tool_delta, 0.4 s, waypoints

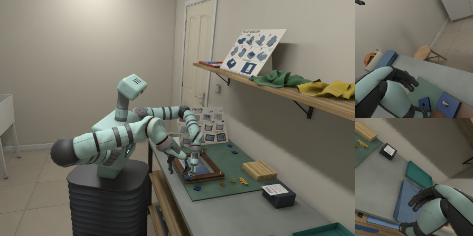R 27 482 774, 0 100 0, 99 0 -11, 33, tips 13 17 105, 20 62 105, 6 62 105. L 120 709 1136, 0 100 -1, 2 1 100, 44, tips 13 -11 105, 20 -68 106, 5 -67 106. Base. Camera 1635, 2 33 95, 100 -5 0

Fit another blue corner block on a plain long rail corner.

R500500500500500500499t500500499m500500500 L468473512499500552501t500500500i500500500m500500500 B500500500
